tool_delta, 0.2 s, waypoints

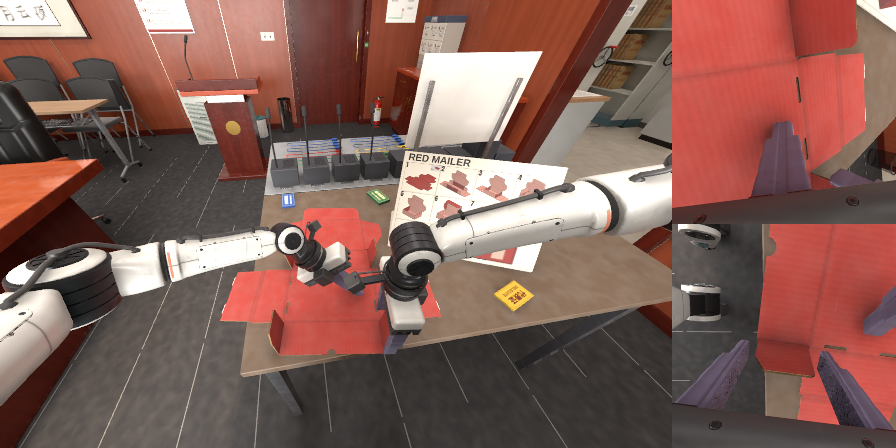R 110 496 215, 0 100 1, -2 -1 100, 82. L 60 536 328, 63 78 1, 78 -63 1, 0. Base. Head -4 42. Camera 552, 0 67 74, 100 0 0

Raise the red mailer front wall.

R499508507500500500500 L499490513502500500505 B500500500
